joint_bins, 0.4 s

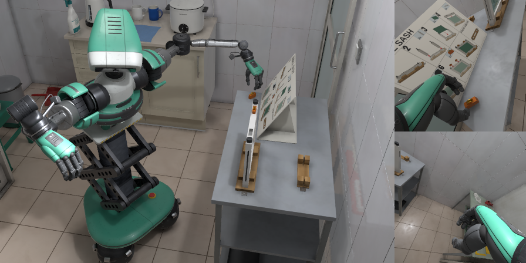R joints 132 56 -58 44 -104 107 155, 530 -521 1215, 1 0 -100, 97 25 0, 30, tips 15 25 125, 21 69 125, 4 69 126, -13 70 121, -27 72 109. L joints 103 110 -92 71 120 -64 -54, 342 705 859, -1 0 -100, -99 14 1, 42, tips 15 -18 125, 24 -75 125, 6 -75 125, -10 -40 66, -21 -39 60. Torso joints 162. Base. Camera 1409 -936 2049, -53 59 -61, 75 66 -1

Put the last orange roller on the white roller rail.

128 128 128 128 128 128 128 78 128 128 128 128 128 128 128 128 128 128 128 128 128 128 128 129 126 110 126 140 142 117 75 128 122 128 128 133 128 128 133 128 128 128 128 128 128 128 128 128 128 128
